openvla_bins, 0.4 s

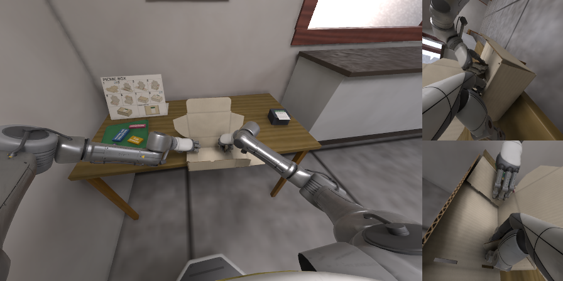R 85 55 840, 8 52 85, -96 -20 21, 0, tips 17 40 133, 23 55 133, 6 54 134, -11 55 130. L -132 58 798, -8 25 97, -99 11 -11, 81, tips 11 -6 135, 25 -101 135, 6 -104 135, -11 -105 131. Base. Head -11 44. Camera 1444, 0 -72 -70

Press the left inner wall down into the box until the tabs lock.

128 128 128 128 128 128 0 128 128 128 128 128 128 128 128 128 128 128 128 131 124 132 137 133 135 188 128 127 128 128 129 128 128 130 128 128 130 128 128 128 128 128 128
